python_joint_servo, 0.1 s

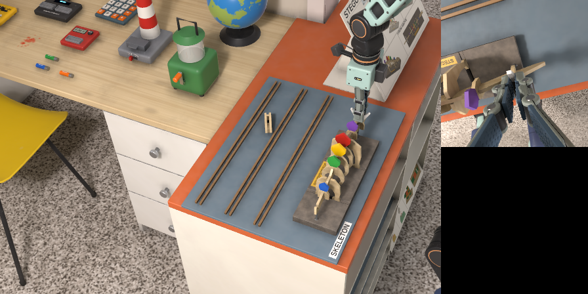R joints 13 28 -7 121 7 32 -25, 415 -131 123, 0 1 -100, -2 -100 -1, 5. Torso joints 366. Base. Camera 106 1025 1277, 37 -58 -73, -88 -46 -9
arm.servo_j([0.233, 0.484, -0.120, 2.111, 0.129, 0.559, -0.434])
arm.gripper.move(0.005)
torso.move(0.366)
base.move(0.000, 0.000, 0.000)

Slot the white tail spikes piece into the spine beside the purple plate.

arm.servo_j([0.234, 0.487, -0.119, 2.112, 0.129, 0.556, -0.435])
arm.gripper.move(0.020)
